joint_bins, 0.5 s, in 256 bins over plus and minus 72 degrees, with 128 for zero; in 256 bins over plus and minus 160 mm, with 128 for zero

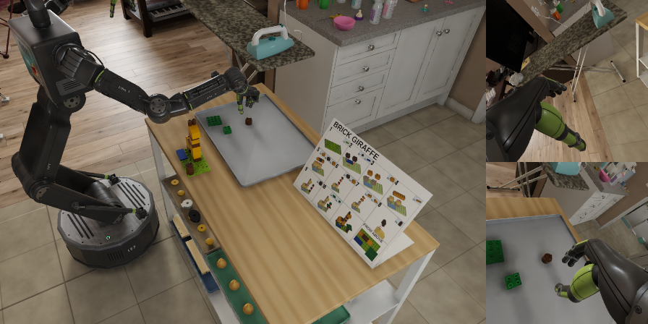R joints 47 54 -20 60 71 -72 -33, 562 -511 139, -1 -1 -100, 95 31 -2, 42, tips 15 18 124, 24 75 126, 7 76 125, -10 40 66, -21 39 59. L joints 74 59 -42 122 69 -103 50, 445 258 335, 0 0 -100, -100 0 0, 96, tips 15 12 123, 21 -106 124, 4 -106 125, -13 -107 122, -28 -104 102. Torso joints 442. Base. Camera -293 -1510 1070, 47 56 -69, 76 -65 0

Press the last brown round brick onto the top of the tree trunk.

136 108 122 101 119 143 118 111 128 128 128 128 128 128 128 128 128 128 128 128 128 128 128 128 128 128 128 128 128 128 255 128 128 128 128 128 128 128 128 128 128 128 128 128 128 128 128 128 128 128
